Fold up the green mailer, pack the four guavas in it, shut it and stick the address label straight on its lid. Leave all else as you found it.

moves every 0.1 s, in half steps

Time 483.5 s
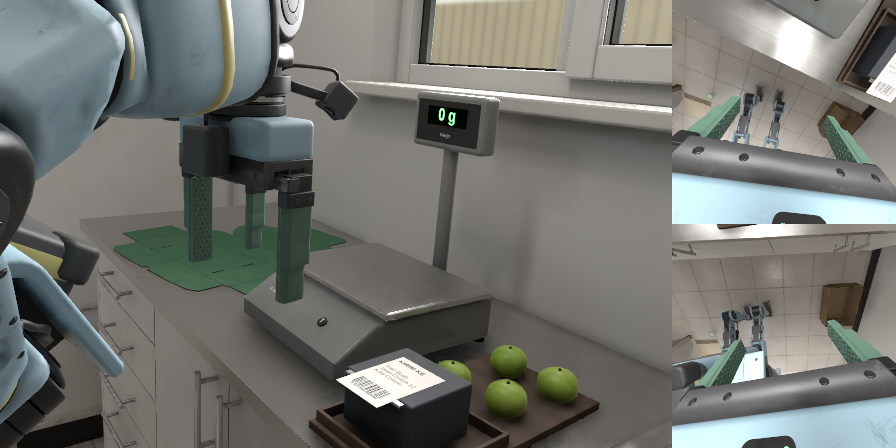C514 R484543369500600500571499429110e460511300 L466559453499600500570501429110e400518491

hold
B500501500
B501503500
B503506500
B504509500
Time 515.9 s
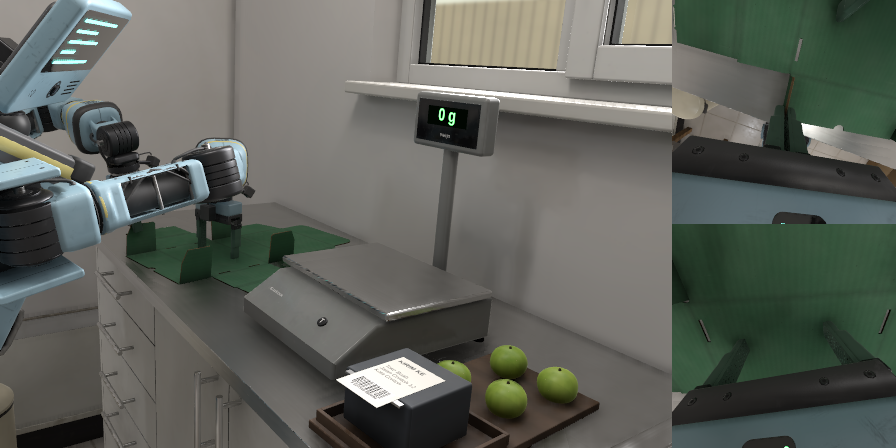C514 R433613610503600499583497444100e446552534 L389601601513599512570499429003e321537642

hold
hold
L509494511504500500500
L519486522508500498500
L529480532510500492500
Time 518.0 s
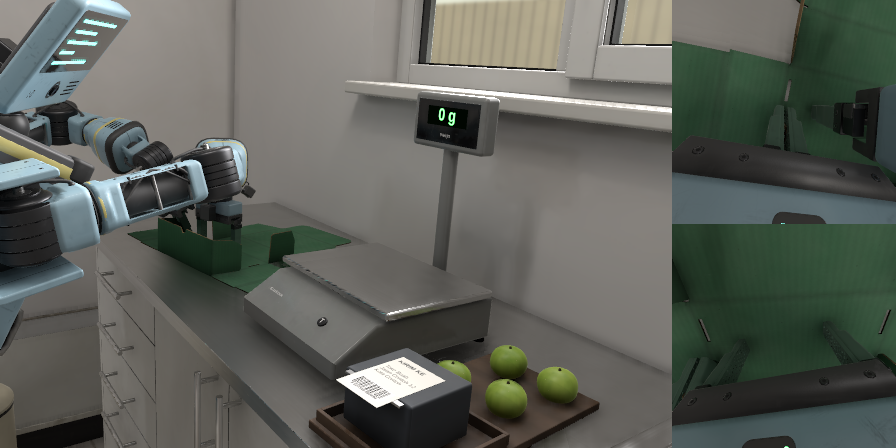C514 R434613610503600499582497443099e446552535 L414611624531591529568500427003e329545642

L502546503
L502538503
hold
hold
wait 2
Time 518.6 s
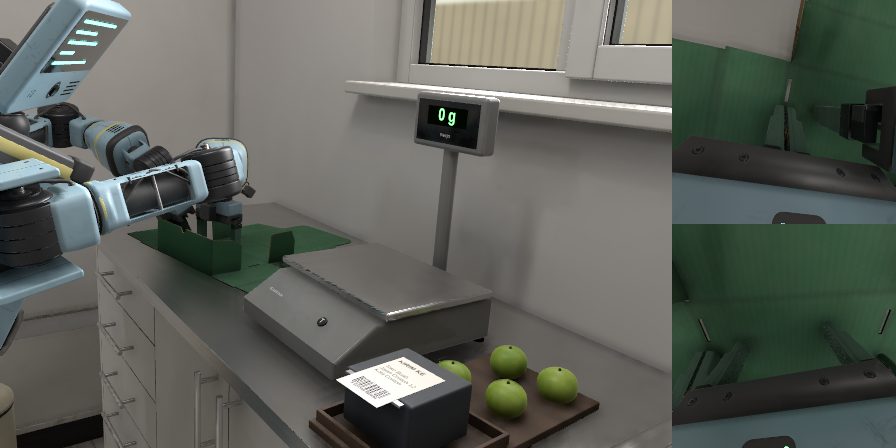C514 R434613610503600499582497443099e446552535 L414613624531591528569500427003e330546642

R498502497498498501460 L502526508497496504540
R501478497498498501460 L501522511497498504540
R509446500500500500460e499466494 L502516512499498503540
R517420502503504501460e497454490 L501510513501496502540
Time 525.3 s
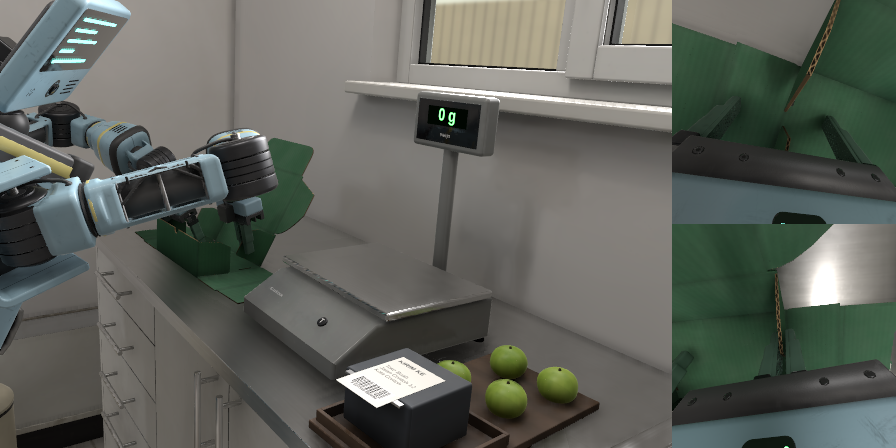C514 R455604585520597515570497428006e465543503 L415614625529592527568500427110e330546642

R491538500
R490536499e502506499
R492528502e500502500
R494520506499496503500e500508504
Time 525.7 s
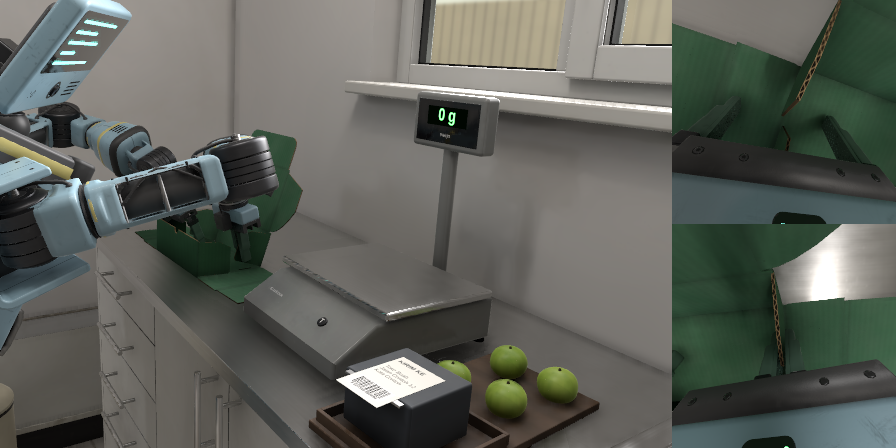C514 R454607584520597514570497429006e466543502 L415614625529592527568500427110e330546642

hold
hold
R494518501
R490522499499498503506
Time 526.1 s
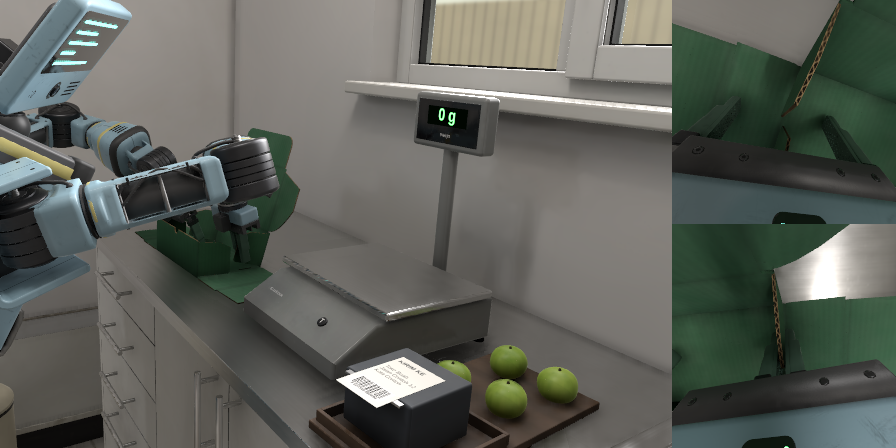C514 R453608583520597514570496429006e466543502 L415614625529592527568500427110e330546642

R486524496
R485522497
R486516499
R489510501
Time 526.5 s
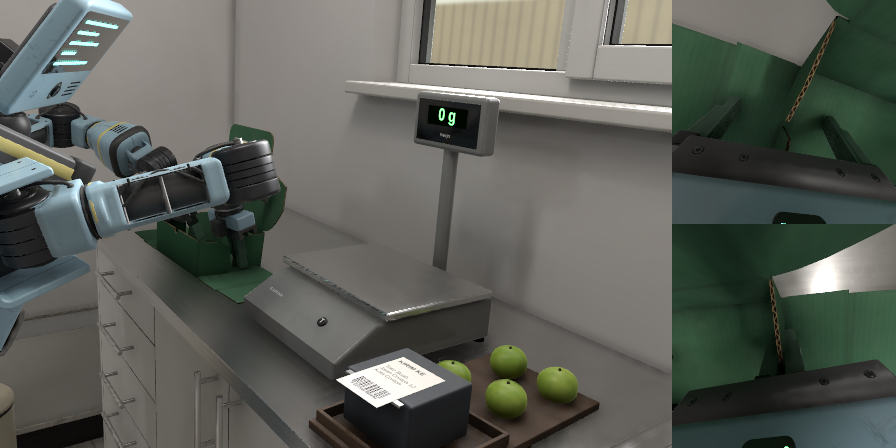C514 R452611582520597514570496429005e466544502 L415614625529592527568500427110e330546642

hold
hold
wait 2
R488508500500498504506
R485510497
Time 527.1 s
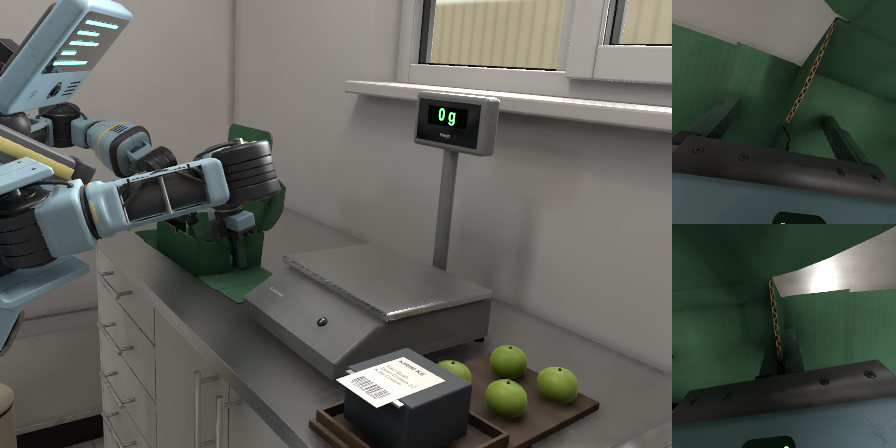C514 R452611582520597514570496428005e466544502 L415614625529592527568500427110e330546642

R484512495
R482510496
hold
R489506501
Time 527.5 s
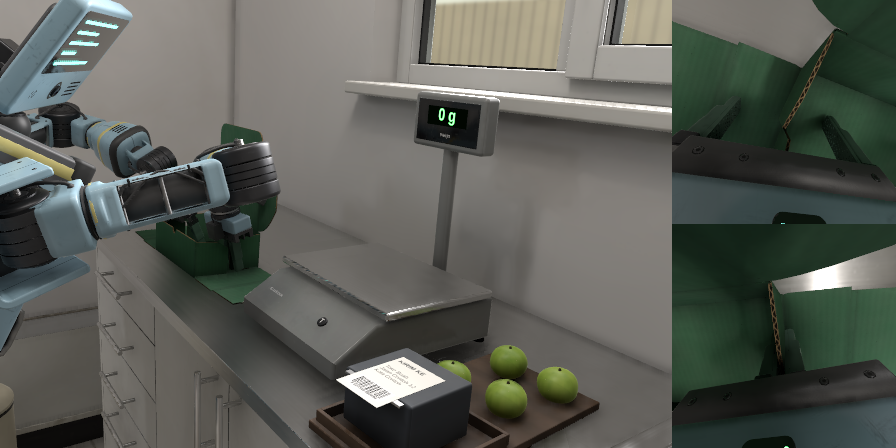C514 R450612581520597514570496428005e467545501 L415614625529592527568500427110e330546642

hold
hold
L502520499502514499460
L504506495502526499460
L503504498501520497460
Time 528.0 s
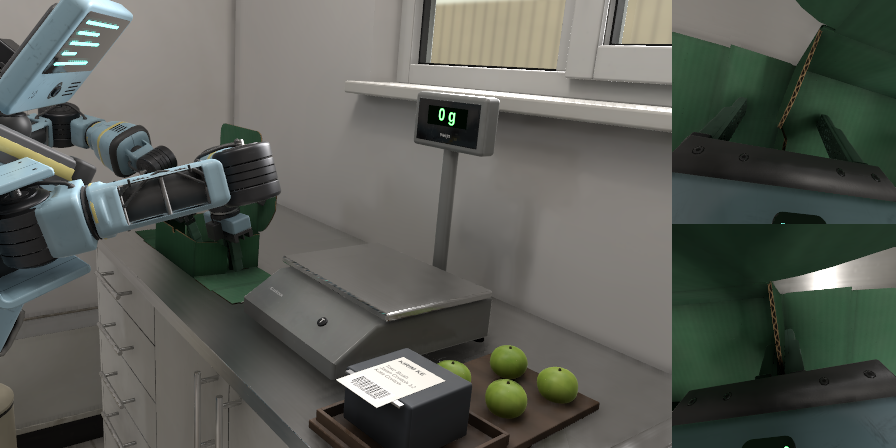C514 R450612580519597514570497428005e467545501 L415613624530592524561501420088e329546643

L501506502501508497460
L498508501501502497460
R497504502500498500506 L498510501503500496460
L498512501502500499460
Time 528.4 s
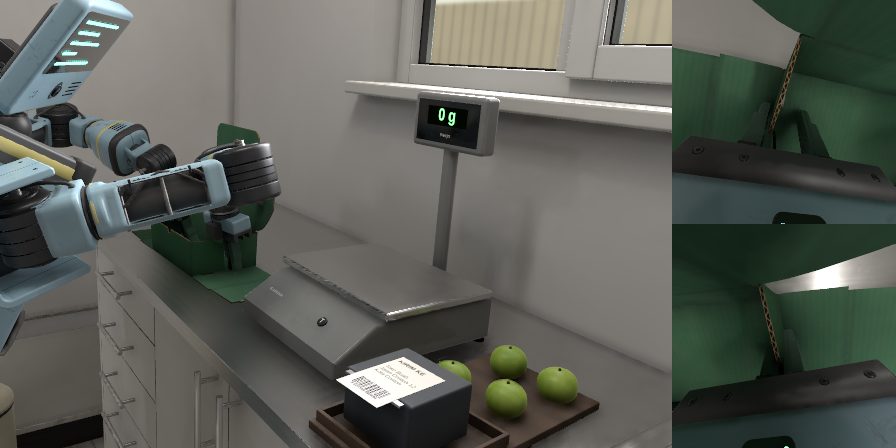C514 R449612581518597515570498429003e467545501 L415613624532592523558500418030e328546643

R498504501498498501506 L498510501502500499470
hold
L499510498
hold
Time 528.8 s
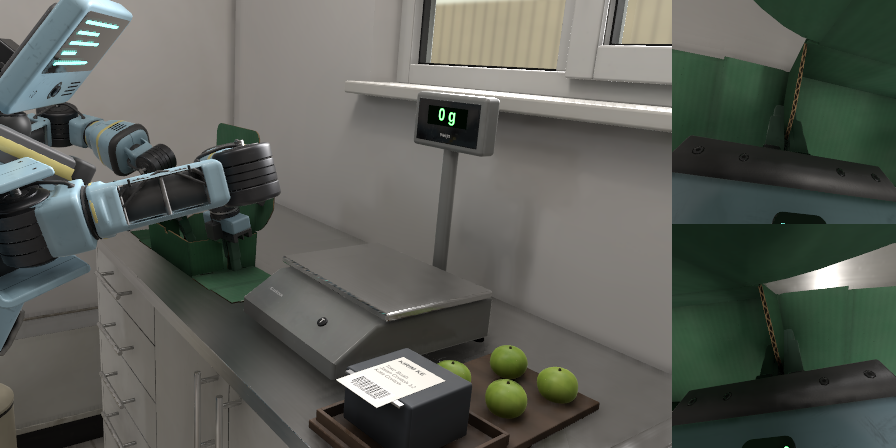C514 R449612581518597514570497429003e467545501 L415613625531592524559501419003e328546643

hold
hold
R499504503500498500521 L503510498501504497504
L502508503
R498504501501500497500
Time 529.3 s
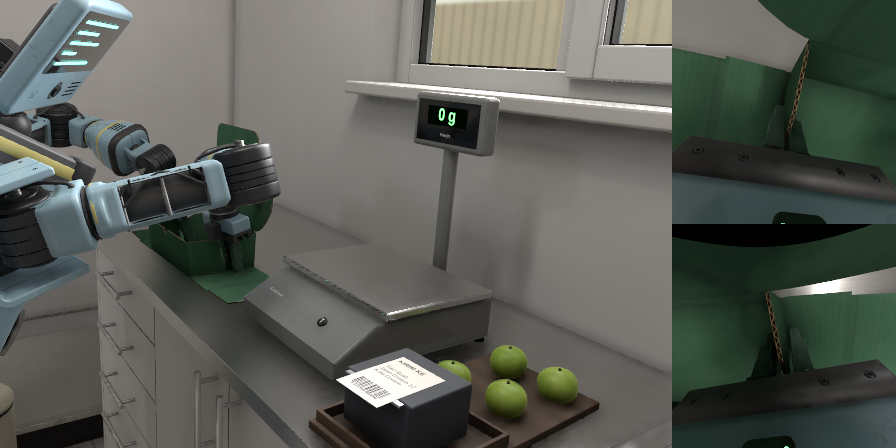C514 R449612581518597515571497429024e467545501 L415613625532592523558501419003e328546643

R497500499504504495500 L500508504499502498500
R493496495509508491500
R491494491513512486500 L501508502
R488492491514516483500
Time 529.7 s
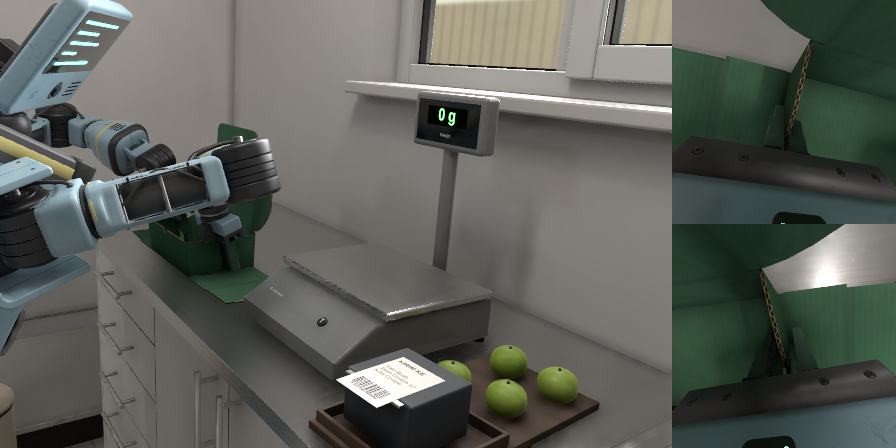C514 R447611580526595520566497425024e467543500 L415613626532592523558500418003e327546643

R488494491514514483500
R493500495508508489500
R499508498
R504514503
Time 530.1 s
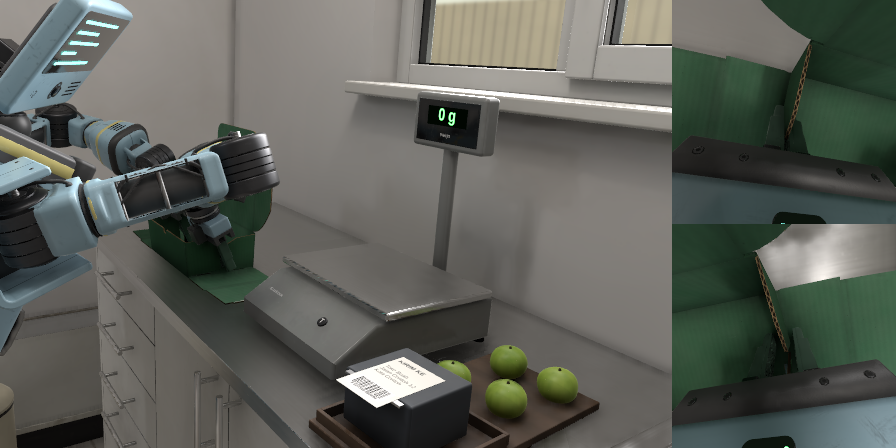C514 R446611578534591524561497421024e466542501 L415613626532592523558500418003e328546643

R506520503
R510524506
R513528507
R513534507
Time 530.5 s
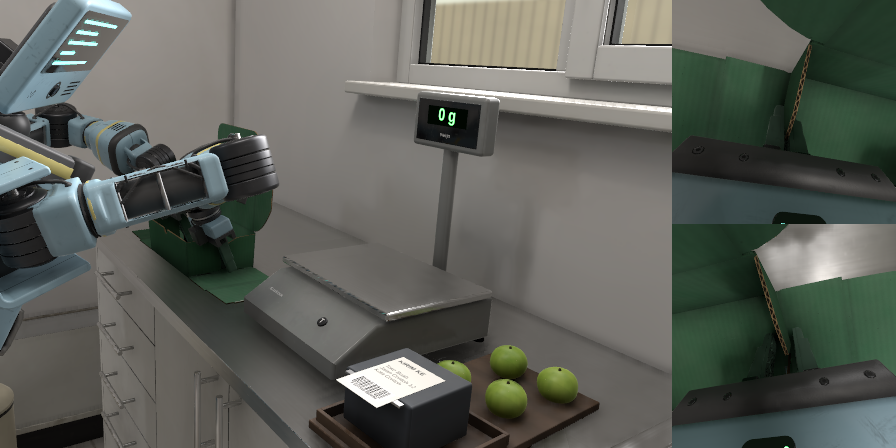C514 R446611579534591524561498421024e466542501 L415613626532592523558500418003e328546643

R509538504
hold
hold
L500508500
L499512498
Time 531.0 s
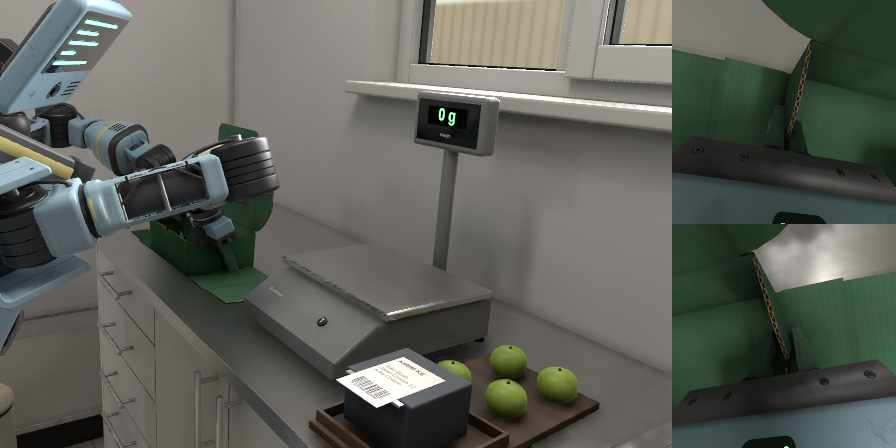C514 R446612579533592523562498421024e466543501 L415613626532592523558500419003e328546643

L498516497
L498520497
hold
L496520497
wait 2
R507534501502502495476
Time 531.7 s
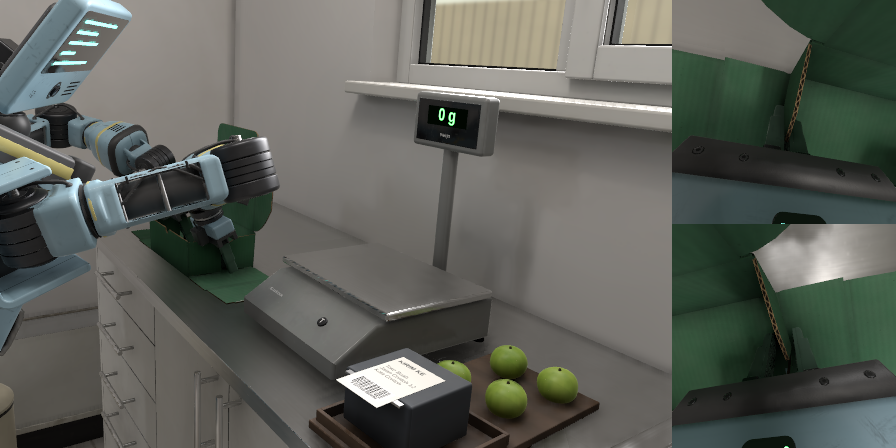C514 R446612579532592523562498421024e466543501 L415613626532592523558500419003e328547643

hold
R506534499
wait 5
L499520498502502499517
hold
hold
hold
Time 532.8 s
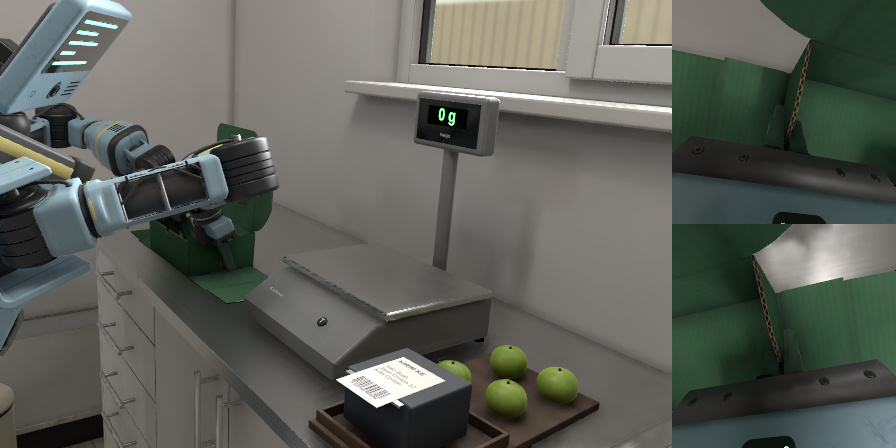C514 R446612580533592523561498421003e466543501 L415613626532592523558500419003e328546643

hold
hold
hold
hold
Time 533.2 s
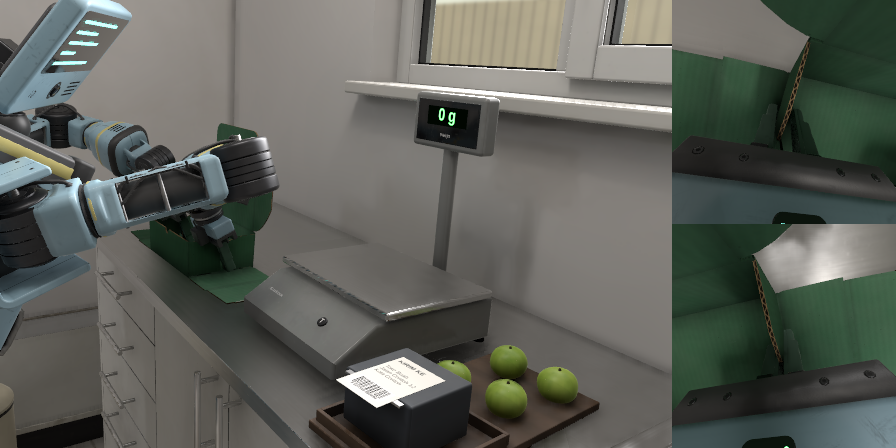C514 R446612580533592523561498421003e466543501 L415614625532592522557500418020e328547643

L498512501
L499500503
L497492504
L494490501
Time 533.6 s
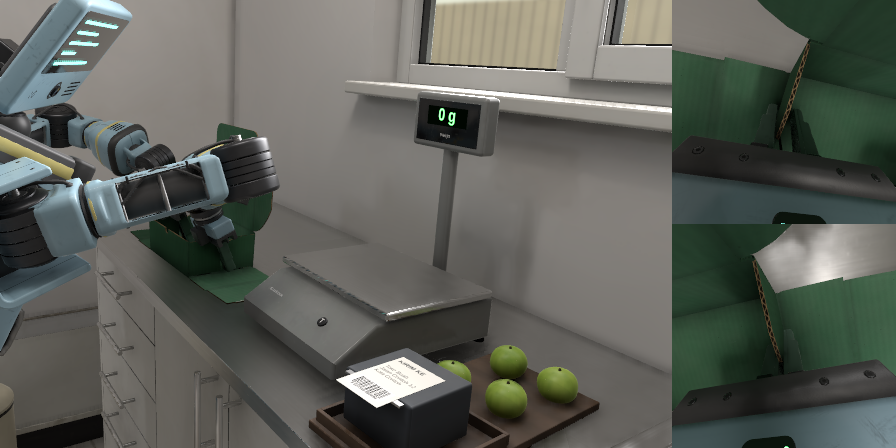C514 R446612580533592523561498421003e466543501 L414613625532592523558501418020e327546643

L492494498501500497500
L492500493
L494504494
hold
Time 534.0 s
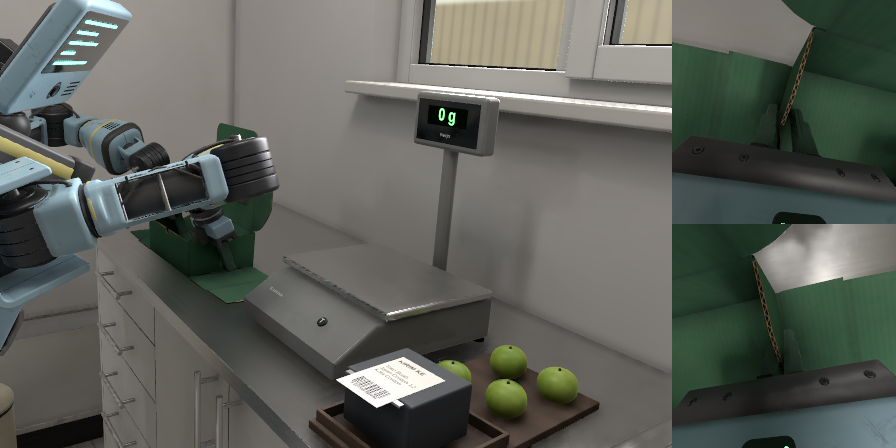C514 R446612580533592523561498421003e466543501 L412612624533592523558500418020e325546644

L501502502
hold
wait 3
L503504501
hold
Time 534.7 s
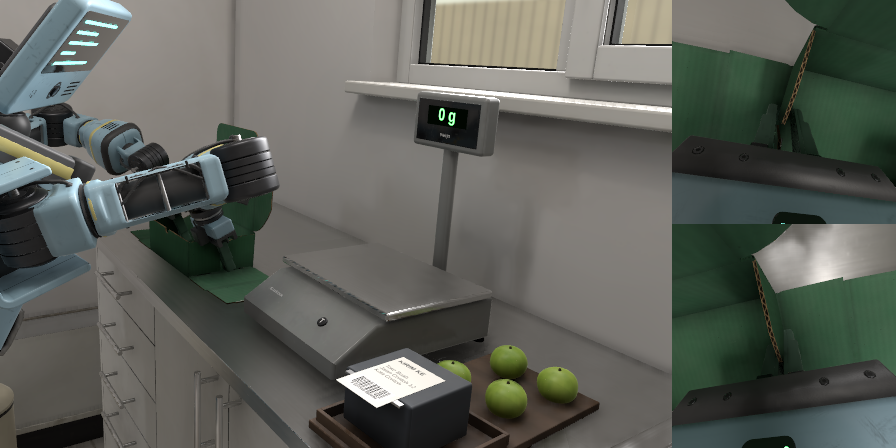C514 R446612580533592523561498421003e466543501 L412612624533592523558500418020e325546644

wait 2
L503504501500500500480
hold
L503502501
hold
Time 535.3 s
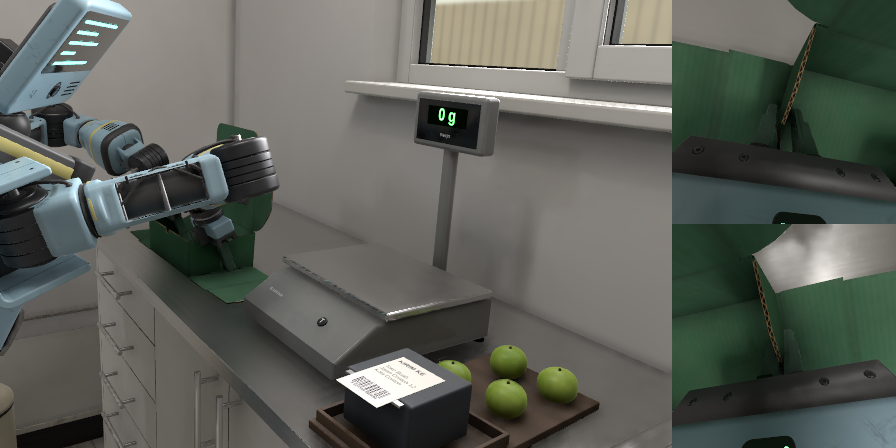C514 R446612580533592523561498421003e466543501 L412612624533592523558500418020e325546644

hold
hold
hold
hold
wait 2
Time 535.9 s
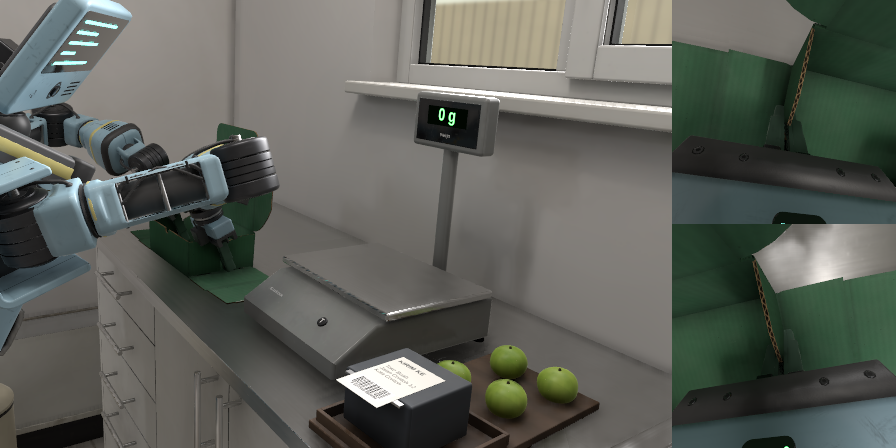C514 R446612580533592523561498421003e466543501 L412612624533592524558500418003e325546644

R505534497500500496540
R505534497500500496540
R506534499502500495537
R502534503503498496500
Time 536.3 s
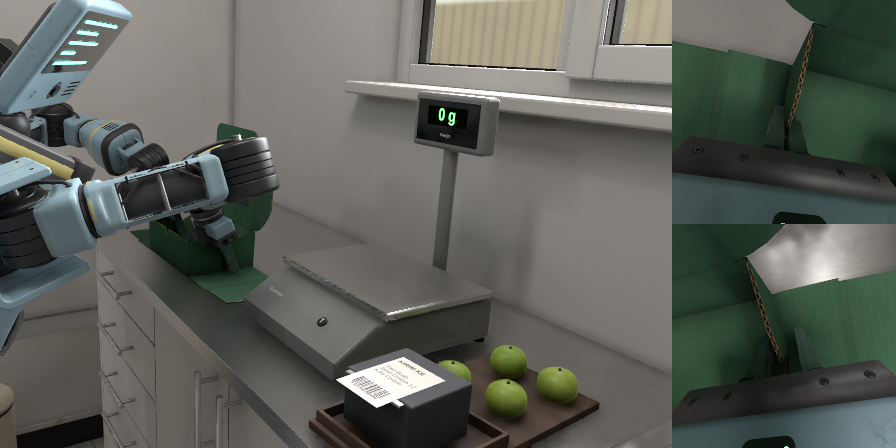C514 R447612579534591523560498420037e466543501 L412612624533592524558500418003e325546644

hold
hold
R502520503 L502504503
R502494503e495486503 L502510503
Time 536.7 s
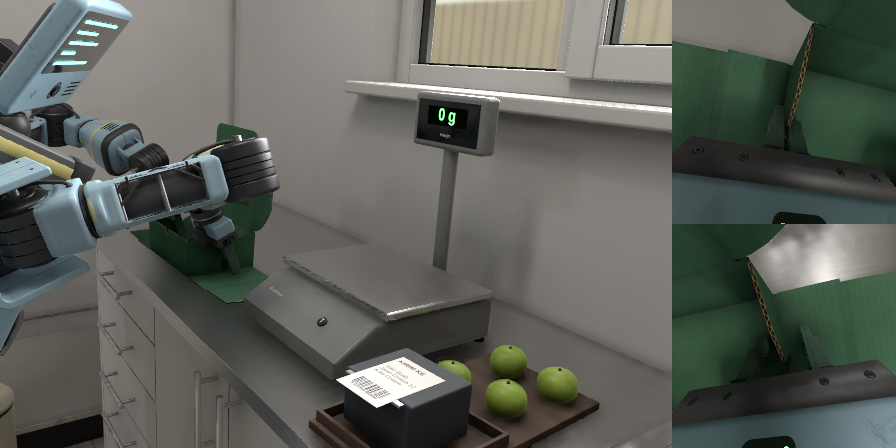C514 R447612579533591523561498421044e466543501 L412612624533592523558500418003e325546644

R502456503 L501514502
R502416503 L498522501
R505408493503500505500 L498526501
R510422481504498516500
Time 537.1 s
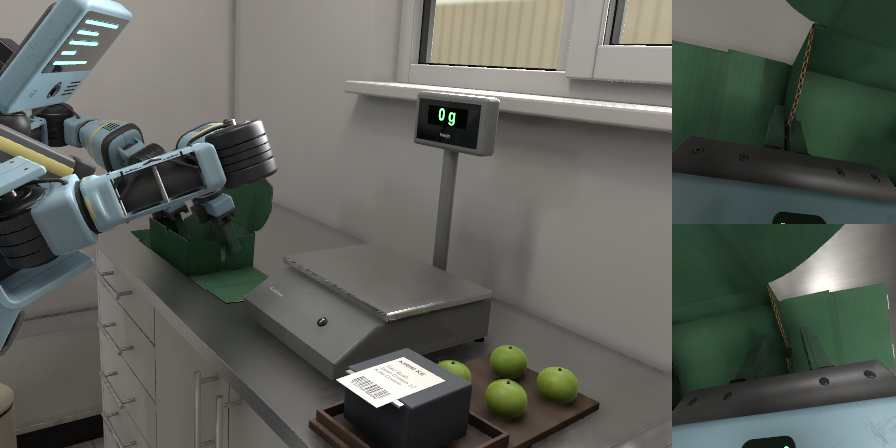C514 R447597579533591524561499421044e465536497 L412612624533592523558500418003e325546644

R516444471505496525500 L498524501
R516464468506494527500 L498520501
R515478469505496525500 L501518502
R513482470505496525500
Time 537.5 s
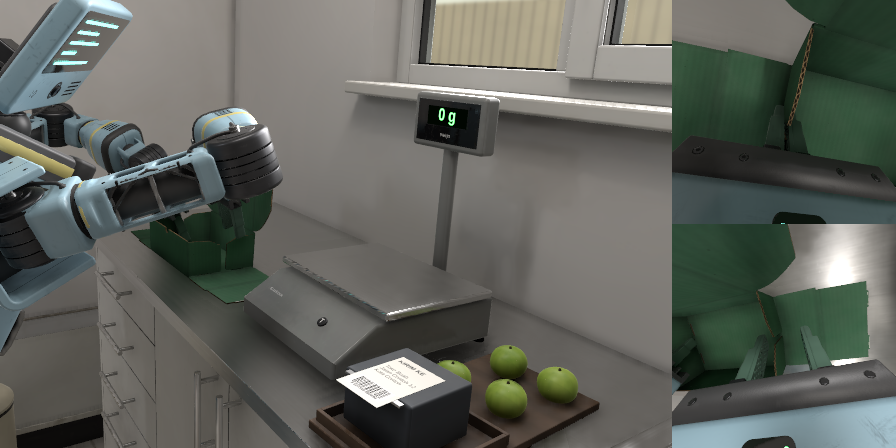C514 R450588571515595528562513423044e469537482 L412612624533591523558500418003e325546644

R513484470506496524500 L495516507497500499500
R516488468506496524500e507518443 L487516518494500497500e474506507
R515494469505496525500 L476514531493500495500
R514502472506496527500 L467514544493500495500
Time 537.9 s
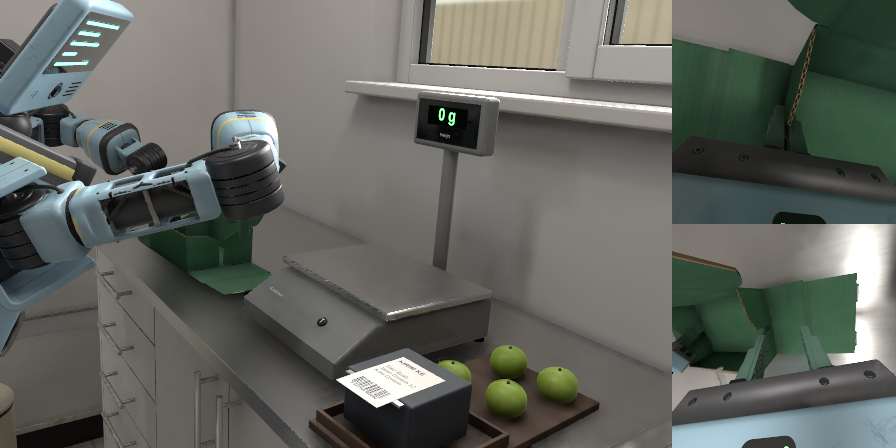C514 R453585564496594533561528426044e470542470 L410612627535591520557496418003e320547645

R513518474506498524500 L461512554493500495500
R512536477505498522500 L455510559493500495500
R512550480504498519500 L455510559491498496500
R512552484504500516500 L458508556490498494500
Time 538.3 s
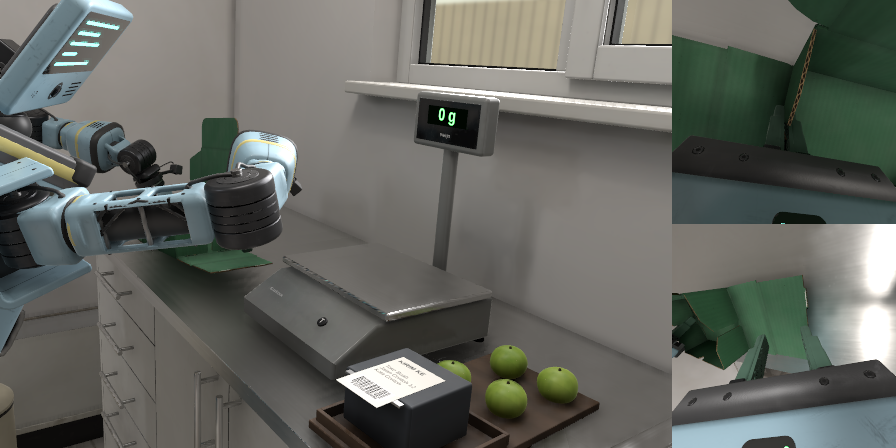C514 R455592559479591536556542429044e471551461 L402612639539591515557489419003e305550648

R509548488503500514500 L464508547490498494500
R508542489501500511500 L472506536493500495500e458508498
R498540501506500510500 L483506523494500497500
R481540524513500511500 L492506511
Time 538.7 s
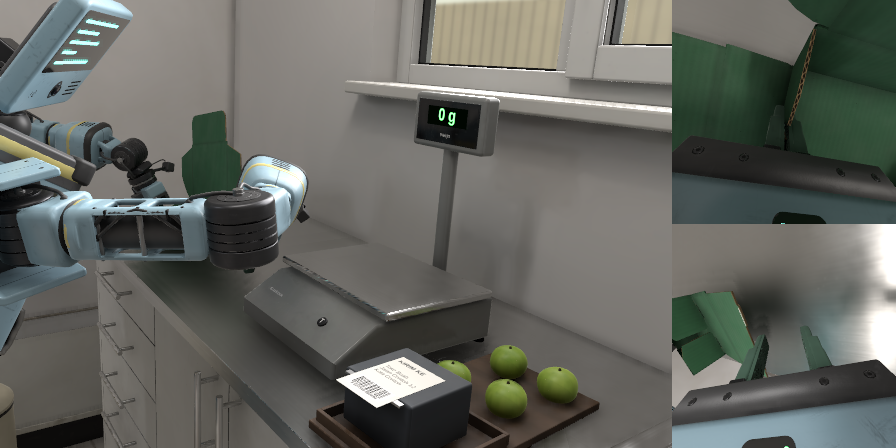C514 R456601557470587539552549431044e471556457 L396612646542590510556482419003e296552648

R472534536515500510500 L497506504
R471520539512500509500e504512516
R475492537508500507500e504498519
R479450532e502478524
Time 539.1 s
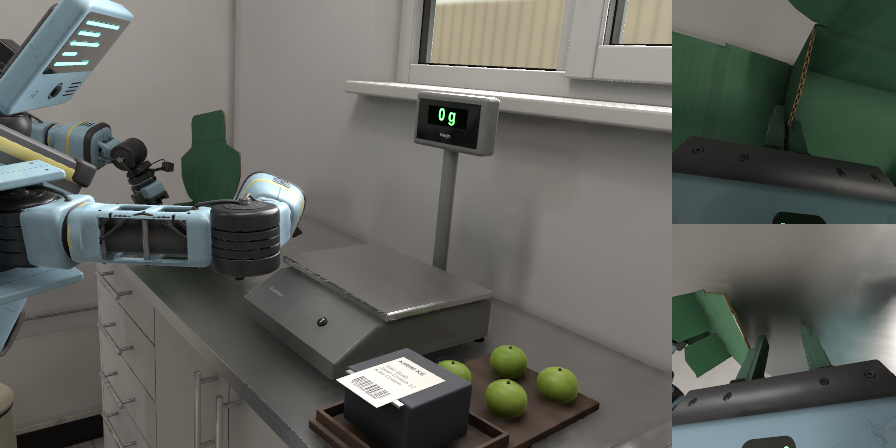C514 R450605565464581547549559436043e472560460 L396612647542590510557482420003e296553648

R473436538506500503500
R464452547512500509500
R458478556516500512500
R454496562517500514500 L503506496497500499500
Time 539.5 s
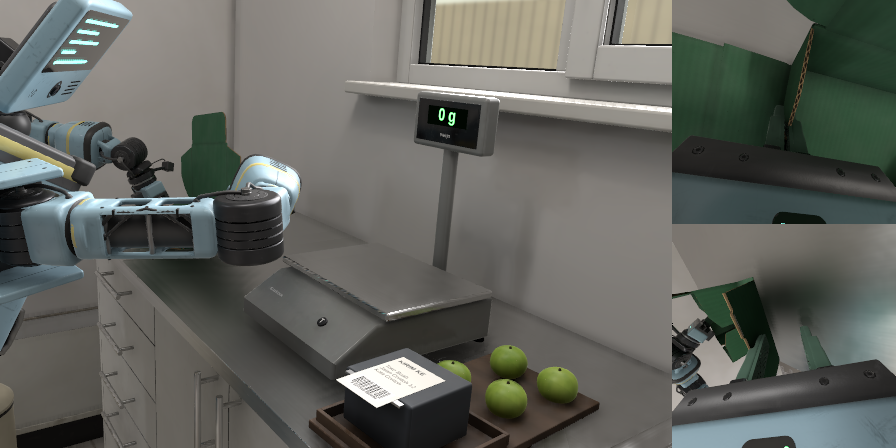C514 R444595573460574554545567441043e473557466 L396612648541590511557484420004e296552648

R451506564516500512500 L503506494500502500500
R458510556511500508500e502510540 L503506496502500503500
R465508545507500505500e500502537 L503506496506500506500
R473506538 L503506496508500507500
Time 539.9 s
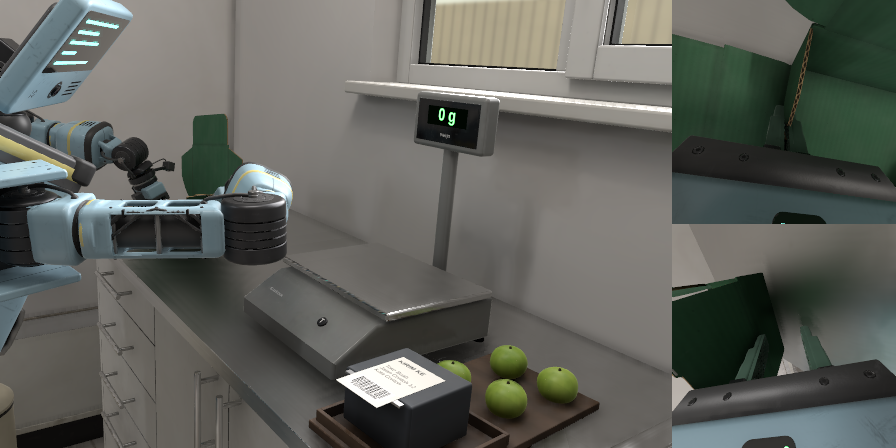C514 R434596585455566560540575448044e473560475 L396612647539591514558488419003e298551648

R477506533 L503508496508500507500
R478506531 L503510496508500507500
R479500528 L501512497508500507500
R481496527 L501516497508500507500
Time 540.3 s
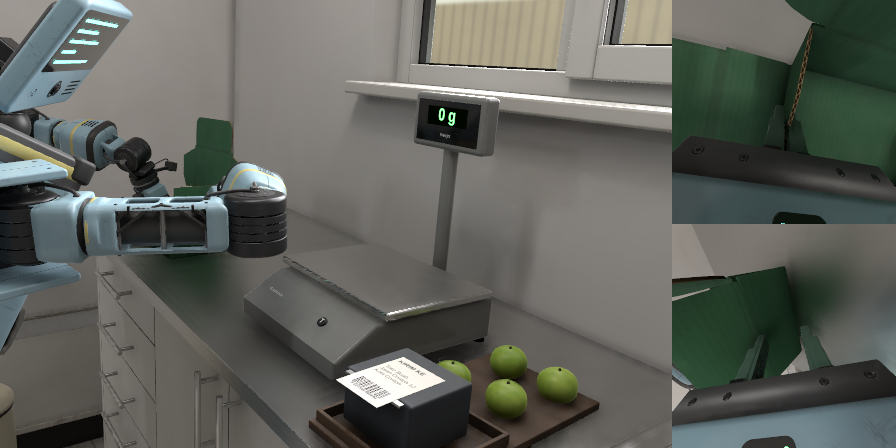C514 R430597592455566560540575448044e473560483 L396612647535591521558497419003e301550648

R482492526496500497500 L501518497
R482488529493500495500 L501522497502500503500
R482486529488500491500 L501524497
R481488527483500486500e482452554
